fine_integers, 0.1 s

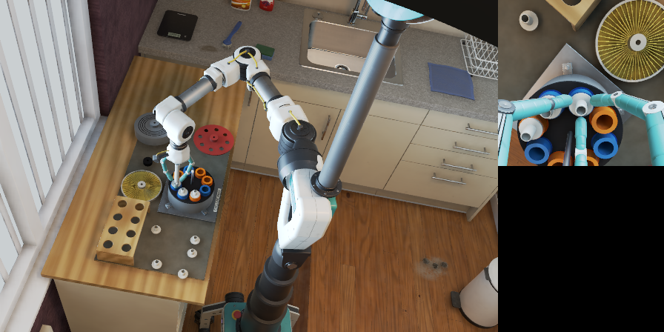R 383 -295 120, 0 0 -100, 0 -100 0, 27, tips 0 -20 199, 17 10 199, -17 10 199. Base. Camera 388 828 1610, -14 -62 -77, -99 5 14
38344,-29509,12034,31410,49,70,2694,0,-1985,19935,1713,1031,19929,-1717,979,19946,0,0,0

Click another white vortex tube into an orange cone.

38275,-28122,14411,31415,47,78,2798,0,-1970,19940,1779,1026,19927,-1755,988,19956,-3,-10,1
